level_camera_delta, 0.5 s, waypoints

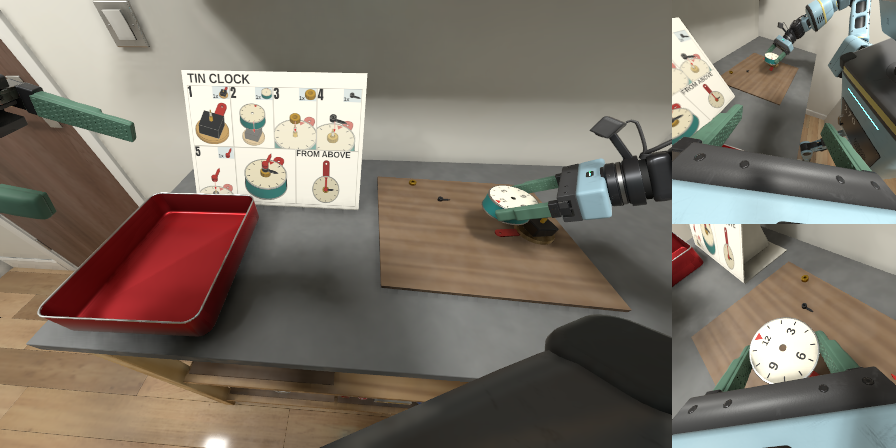R 335 276 333, -58 66 48, 63 0 77, 83. L -223 99 180, 91 41 11, 11 2 -99, 110. Base. Camera 1240, 0 71 70, 100 0 0

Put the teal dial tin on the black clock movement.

R603515514499520500495 L500500500 B500500500
